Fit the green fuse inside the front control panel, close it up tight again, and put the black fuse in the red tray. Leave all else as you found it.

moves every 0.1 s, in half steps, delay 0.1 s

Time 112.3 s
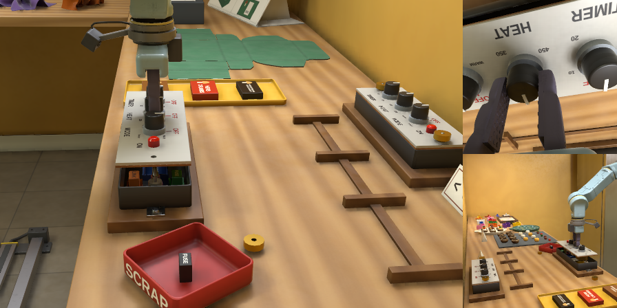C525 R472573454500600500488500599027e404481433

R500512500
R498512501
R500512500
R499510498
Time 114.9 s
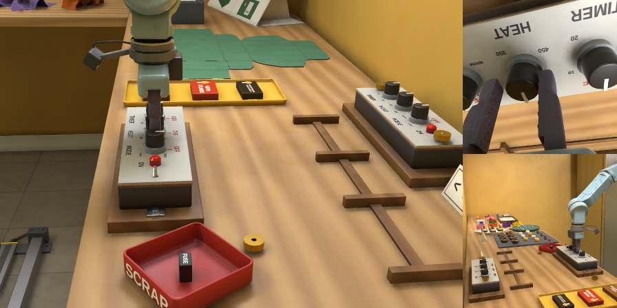C525 R472581454500600500487500599035e407483433

R499464509
R495446518
R494444533500500500497
R488468567
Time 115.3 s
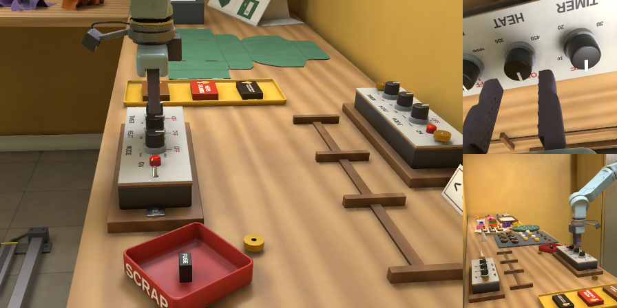C525 R472572457500600500487500599035e404481434

R482498600
R479524616
R481538616
R484552611
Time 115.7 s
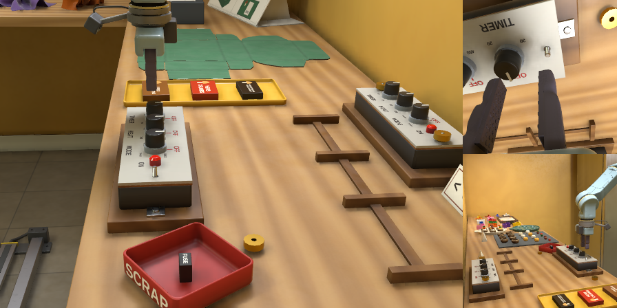C525 R468573478500600500487500599032e403482442

R482558600
R484556581
R491552562
R495540537
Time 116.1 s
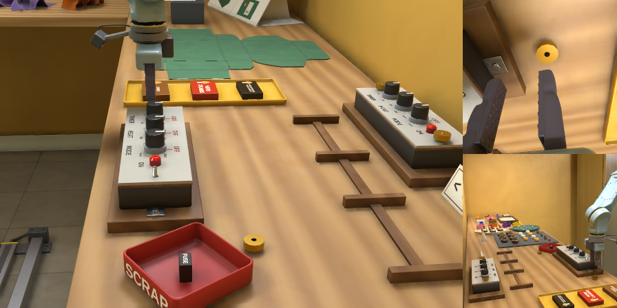C525 R464585499500600500487500599032e408489455

R496528520
R497514509
hold
hold
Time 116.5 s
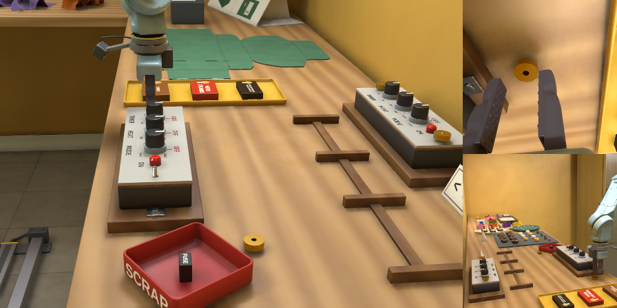C525 R463590503500600500487500599032e411493459

hold
hold
R510508499
R516520499
R515530499
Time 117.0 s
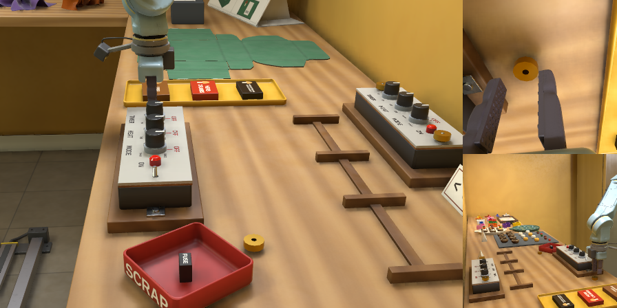C525 R465591503500600500487500599032e412493459

R508530499
R505522496
R503514495
R501506496
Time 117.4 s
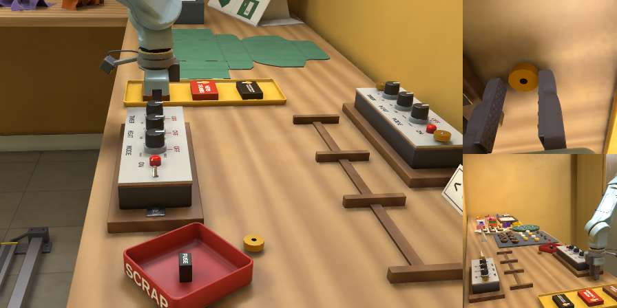C525 R467597502500600500487500599032e415497460

hold
hold
R500500500500500500487
hold
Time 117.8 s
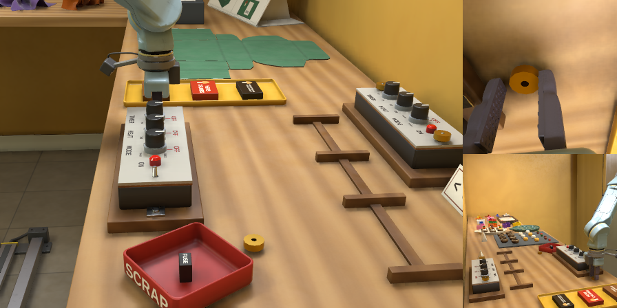C525 R467597502500600500487500599032e415497460

hold
hold
R500500500500500500491
hold
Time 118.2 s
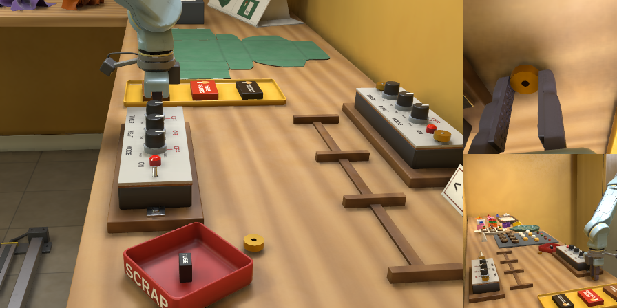C525 R467597502500600500487500599023e415497460

hold
hold
R496488499500462500500
R491478497500422500500
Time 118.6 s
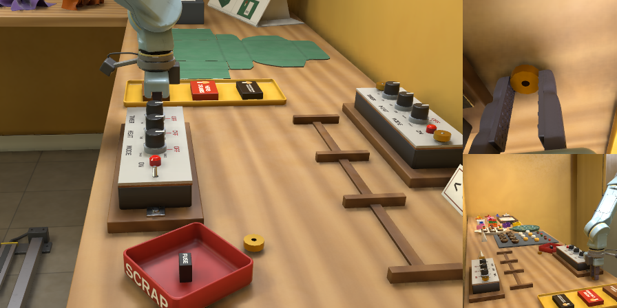C525 R466597502500600500484500599023e415497460

R491464492500404500500
R492456488500402500500
R494444477499402498500
R496440468499406498500
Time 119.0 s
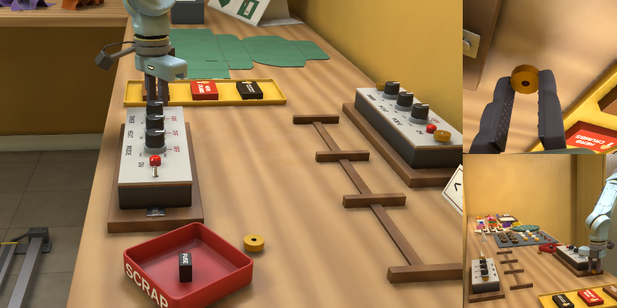C525 R465589500500600500423500563023e415494453

R498448456500408500500
R502460447500410500500
R505470439500408500500
R503484440498406501500e501494439
